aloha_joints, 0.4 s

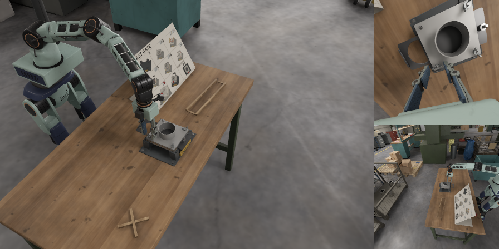R joints -11 72 -51 53 -129 -74 -112, 688 -102 96, 0 0 -100, 99 -12 0, 43. Torso joints 436. Base. Camera 1295 -865 1140, -33 61 -72, 89 47 -1
[-0.195, 1.252, -0.896, 0.918, -2.259, -1.290, -1.955, 0.31, 0.436, 0.000, 0.000, 0.000]

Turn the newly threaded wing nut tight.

[-0.160, 1.214, -0.781, 0.918, -2.375, -1.251, -2.765, 0.00, 0.436, 0.000, 0.000, 0.000]
